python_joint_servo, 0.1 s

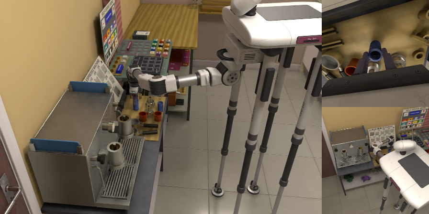R joints -7 86 103 85 93 77 -64, 702 -324 79, 0 1 -100, -25 -97 -1, 35. Torso joints 663. Base. Camera 782 1364 1211, -12 -81 -57, -99 15 0
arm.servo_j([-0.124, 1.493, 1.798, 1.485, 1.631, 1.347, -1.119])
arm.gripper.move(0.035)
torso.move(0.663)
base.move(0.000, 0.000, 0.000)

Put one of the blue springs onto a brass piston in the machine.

arm.servo_j([-0.182, 1.532, 1.776, 1.547, 1.605, 1.375, -1.115])
arm.gripper.move(0.000)
